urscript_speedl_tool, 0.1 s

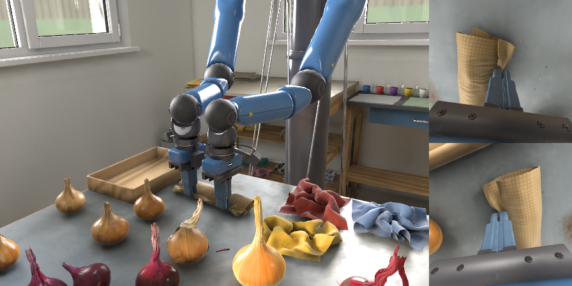R -81 429 917, 0 100 -1, 67 0 74, 2. L 7 428 836, 0 100 0, -67 0 -74, 2. Base. Camera 452, -1 31 95, 100 3 0

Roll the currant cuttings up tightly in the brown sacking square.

speedl(in_tool([0.002, 0.007, 0.010, 0.00, 0.00, 0.00]), a=5) # right
rq_move(247) # right
speedl(in_tool([-0.004, -0.008, 0.008, 0.00, 0.00, 0.00]), a=5) # left
rq_move(247) # left
set_base([0.000, 0.000, 0.00])
